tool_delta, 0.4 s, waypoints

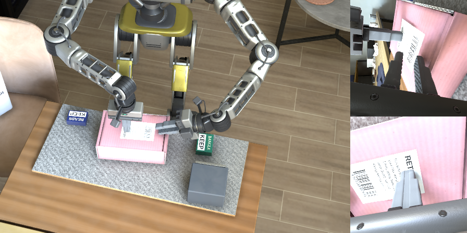R -127 1489 1090, 0 100 0, -100 0 9, 0. L -12 1478 1080, -94 35 7, 35 94 -4, 19. Base. Camera 1587, 2 79 61, 100 -3 0

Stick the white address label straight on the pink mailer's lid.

R499487493500500500512 L498491444501500499536 B500500500
